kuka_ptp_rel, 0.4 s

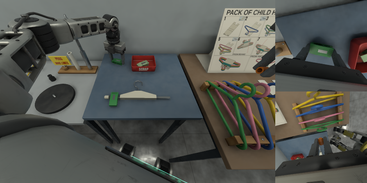R joints 110 47 -87 103 -72 104 126, 414 -201 1030, 0 0 -100, -93 -37 0, 17. L joints 85 43 -94 61 -90 82 -162, 557 344 813, 0 0 -100, 0 -100 0, 69. Torso joints 332. Base. Head 22 53. Camera 109 28 1197, 56 22 -80, 37 -93 0

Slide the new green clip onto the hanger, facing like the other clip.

R: PTP_REL {A1 0.01, A2 0.07, A3 0.02, A4 0.09, A5 0.01, A6 -0.01, A7 0.02}
R: GRIP(0.0)
L: PTP_REL {A1 1.93, A2 0.48, A3 0.42, A4 1.13, A5 0.23, A6 2.19, A7 3.29}
L: GRIP(65.0)
